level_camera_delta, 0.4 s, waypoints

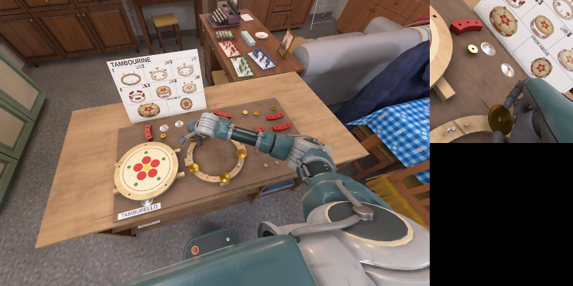R -95 629 422, 0 100 -1, -58 1 81, 23, tips 17 21 106, 17 73 107, 7 44 67, -10 41 60, -21 40 54. Base. Camera 680, 0 84 54, 100 0 0

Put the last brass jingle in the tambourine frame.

R500505500500500500486t500504499i500496499m500500500r500500500l500500500 B500500500
